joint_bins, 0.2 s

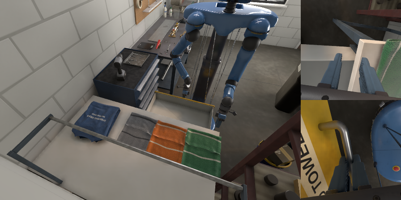R joints -47 -43 111 -19 -54 -34, 201 -173 718, 36 0 -93, -93 0 -36, 12. L joints -9 3 105 -2 -90 -82, 512 160 861, 31 0 -95, 95 0 31, 35. Torso joints 707. Base. Camera 1331 -99 1902, -63 -25 -74, -36 93 -2

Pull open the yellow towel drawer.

129 128 128 128 128 127 81 128 128 128 128 128 128 94 128 128 128 128
